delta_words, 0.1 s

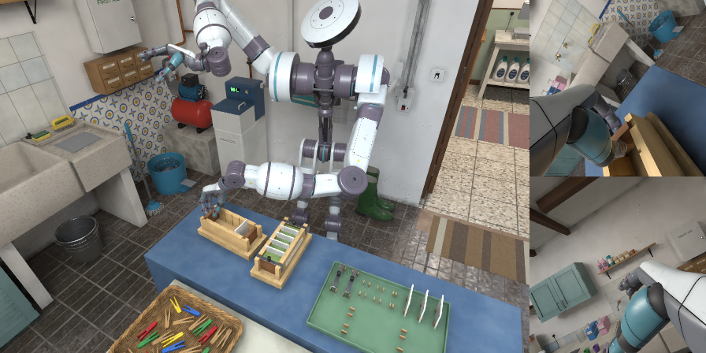R -438 356 1216, -85 30 -44, -53 -39 75, 119, tips 21 -14 152, 30 130 154, 6 130 155. L -276 930 1043, -22 94 -26, 80 2 -60, 8, tips 22 -43 152, 29 -72 154, 6 -72 154. Base. Camera 1024, -3 58 81, 100 5 0

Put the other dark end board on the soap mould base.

R right 0 L down 10 tipaway 0 close 8t501480493i500514495m500508496 B500500500
